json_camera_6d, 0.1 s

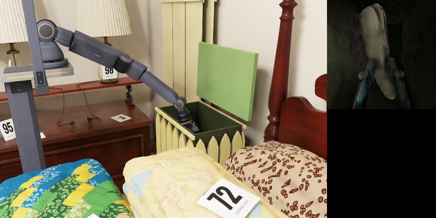R 133 189 1334, 27 94 20, -89 32 -31, 25. Camera 1218, -2 -94 -33
{"arm": {"position": [0.133, 0.189, 1.334], "rotation": [0.361, 0.095, -0.928, -0.893, 0.322, -0.315], "gripper": 0.025}}

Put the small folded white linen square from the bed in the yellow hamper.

{"arm": {"position": [0.133, 0.189, 1.334], "rotation": [0.362, 0.094, -0.928, -0.892, 0.324, -0.315], "gripper": 0.061}}
